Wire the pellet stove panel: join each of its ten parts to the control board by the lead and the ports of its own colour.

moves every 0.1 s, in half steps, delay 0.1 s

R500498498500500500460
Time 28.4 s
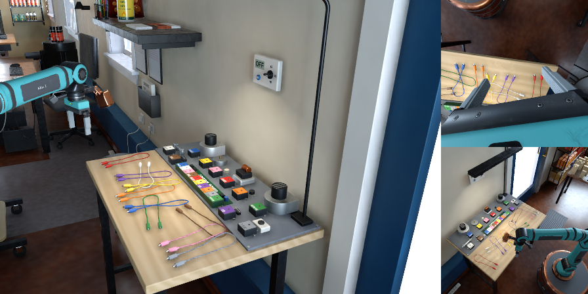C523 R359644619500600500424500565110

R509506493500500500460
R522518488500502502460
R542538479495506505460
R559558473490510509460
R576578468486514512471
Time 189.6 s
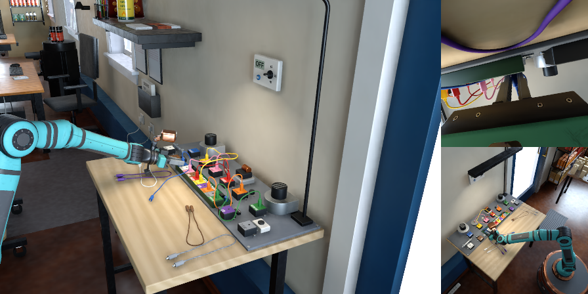C523 R459694656585534539458499591013

R498500500500500502500
R500498500502500500500
hold
hold
hold
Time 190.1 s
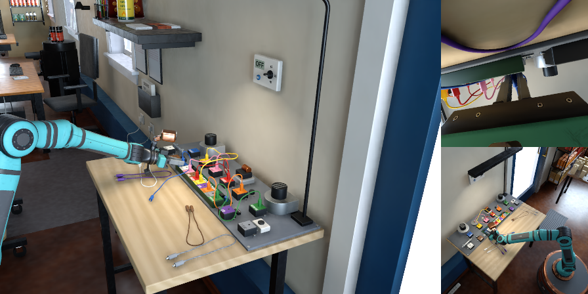C523 R459694656586533539459499591012

R500498500502500500510
R500498500502500500507
hold
hold
R500496500497500504500
R502492500494504509500
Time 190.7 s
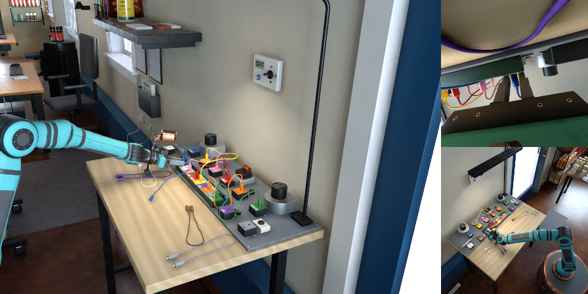C523 R459694656586533539459499591019

R504488501491504517500
R506488501490504521500
R504488501493502519500
R502494500496500513500
hold
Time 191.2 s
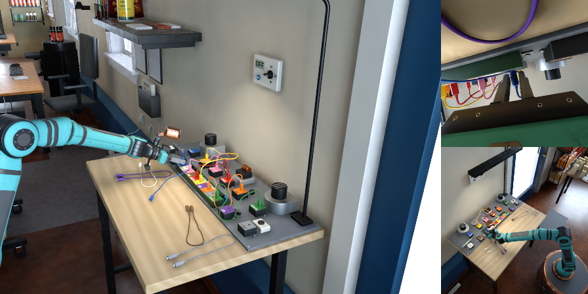C523 R460693657583544535461500592019

hold
hold
hold
R498496498500500500481
hold
hold
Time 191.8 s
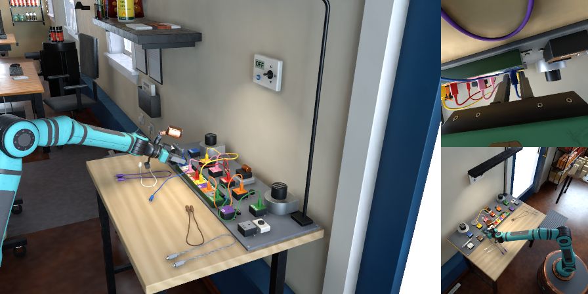C523 R460692657581547535461499592013

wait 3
R500502500
R502506500
R502512500
R502516500
hold
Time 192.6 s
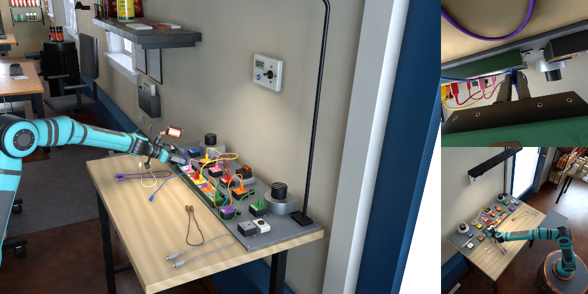C523 R460692657582546534461499592012

hold
R500504500
R500496500
hold
R500496500500500500500
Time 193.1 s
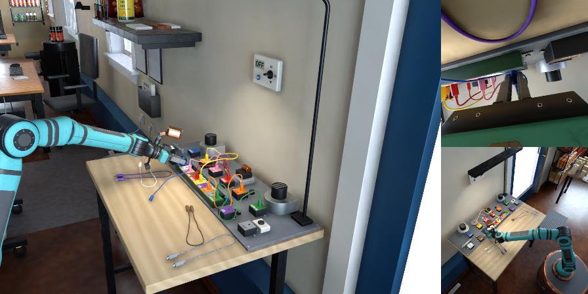C523 R460693657582547534461500592012

hold
hold
hold
R500494500502500500510
R500494500502498500508
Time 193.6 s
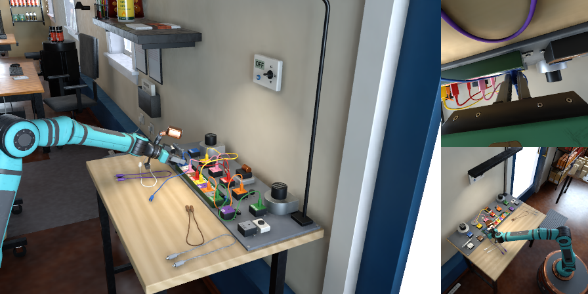C523 R460693657581547534462500592012

hold
R498498498
R491488494
R480472486
R470458473497498504500
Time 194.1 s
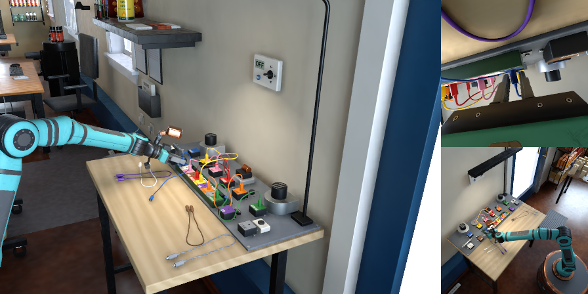C523 R459692657581547535461499592020

R467452456494492511500
R472458449488486520500
R480468448485480528500
R485480455483476532500
R489486458482474534500
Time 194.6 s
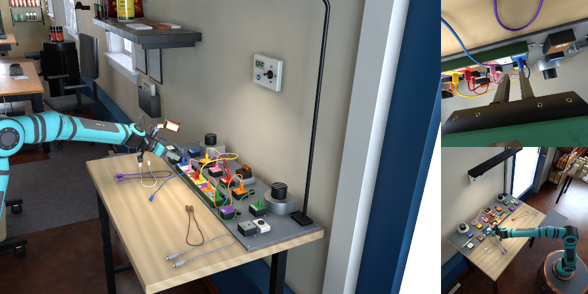C523 R454685649574557537455500589020

R489488456480472533500
R490488450476470534500
R489490447472466536500
R489494445467466537500
R487494445465464537500
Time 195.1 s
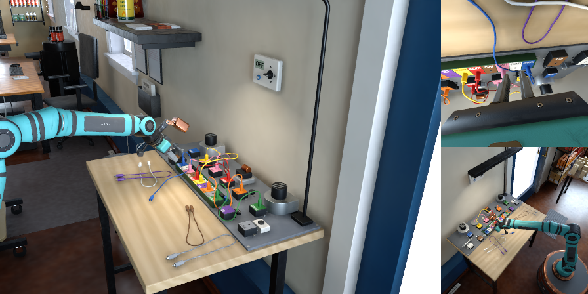C523 R451682637545581538435500576020

R487494445464466534500
R489494443462466534500
R489496443460466532500
R492500442459466530500
R492500440457466525500
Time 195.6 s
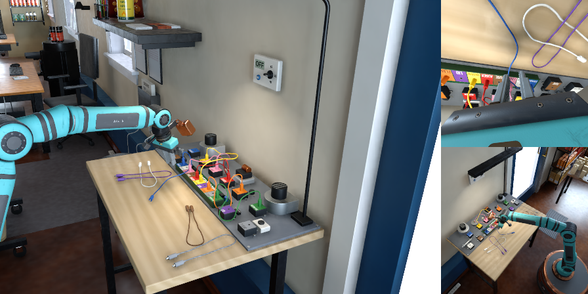C523 R449682626514597521418500557020

R492500440456468523500
R492502440454468521500
R492502442452468518500
R494502442451468516500
R494502442451466514500
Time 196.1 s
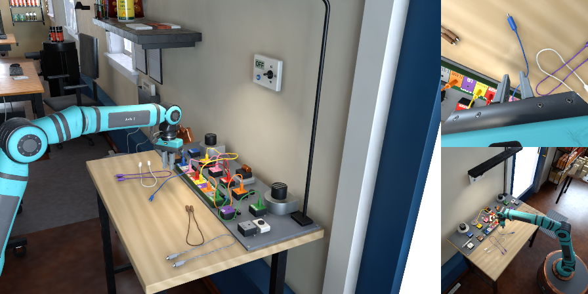C523 R447682613496599490406500534020

R494504440449466512500
R492506440452468508500
R492506440459474505500
R493508444469482503500
R495508455482490501500
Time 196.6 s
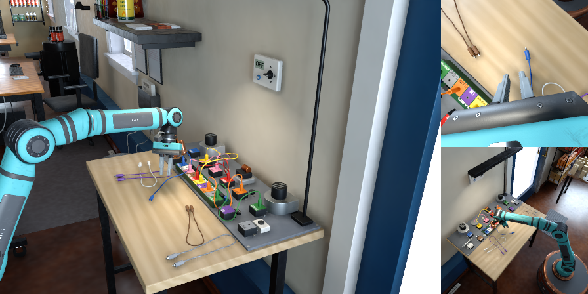C523 R446684601495590457401500512020

R497508469
hold
hold
R498500498
hold
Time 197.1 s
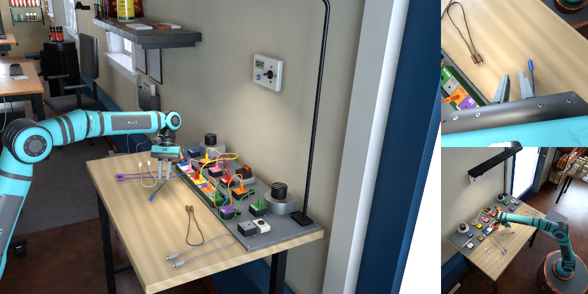C523 R445685596496588452400500509020

hold
R482508501
R463522502
R443542503500502500500
R435554501
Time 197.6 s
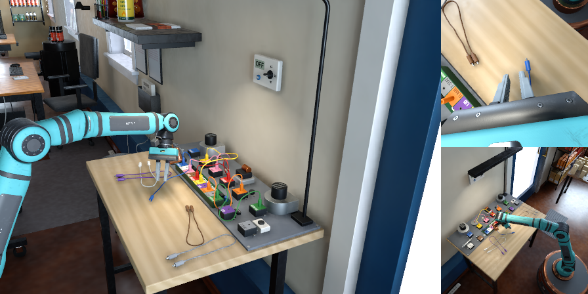C523 R443687596496588452400500509020

R447552499
R468540497
R487522496
hold
hold
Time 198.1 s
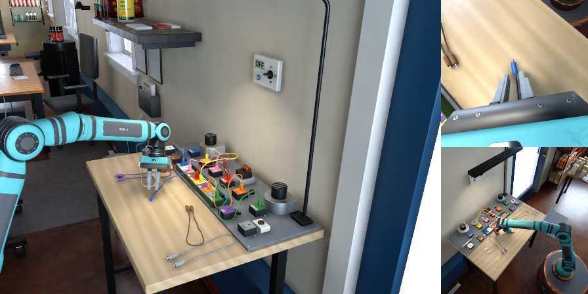C523 R434698596495587452400500510020

hold
R498504488
R498512475500502498500
R497522469
R496528473
R497526481
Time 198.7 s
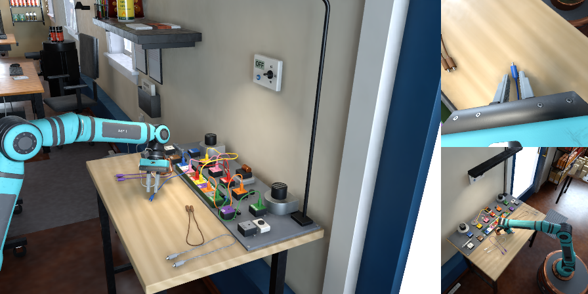C523 R433700593495588452401501511020

R498518489
R499508496
R498502498
hold
R500498500500500500479
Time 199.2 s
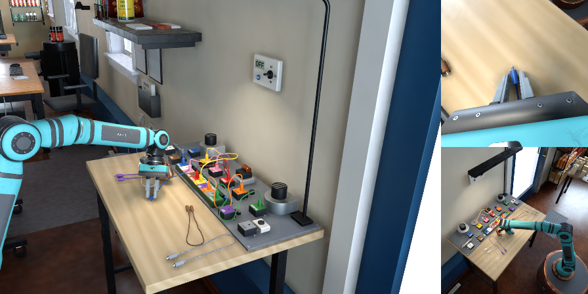C523 R433704591495588452401501511020

R500498500
hold
R498498498
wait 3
R501478506
R504454515502502500500
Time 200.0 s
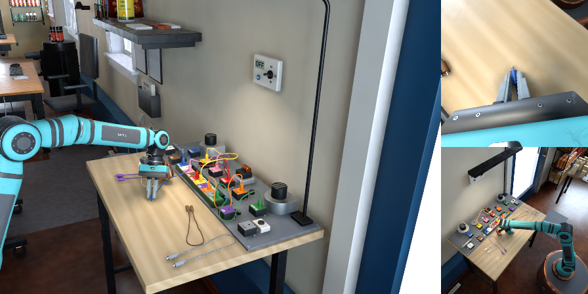C523 R433704591495588452401501511012

R510424534510506500500
R517406554519512497500
R524392573529520495500
R528386586538526492500
R529382594544530489500
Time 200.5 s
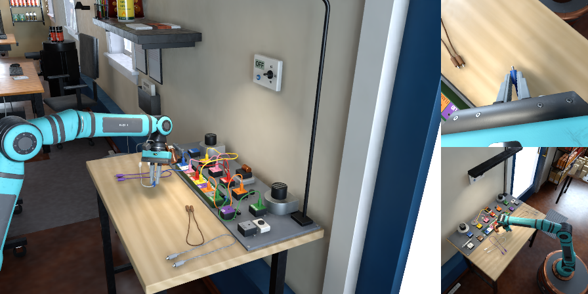C523 R436689599494592461401501517012

R530382600547530488500
R531384603547530486500
R533388605547532484500
R533390607546532479500
R534390609546532477500
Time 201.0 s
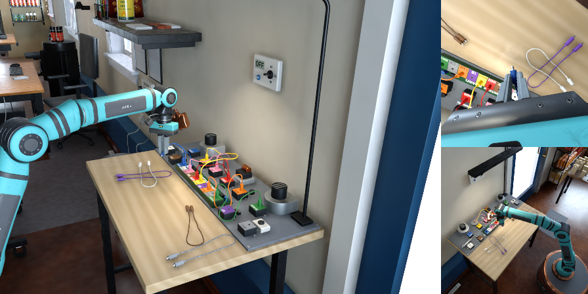C523 R443664621498600494408501539012

R534394613545532475500
R537402618543532475500
R538412624541532472500
R541422631540530468500
R542438637540530466500
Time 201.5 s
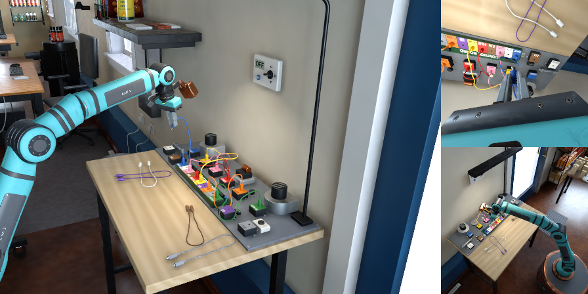C523 R452642645518596523420500560012

R545454641539532464500
R546480646537532464500
R546504646535532461500
R544540639533528461500
R538572624531524459500
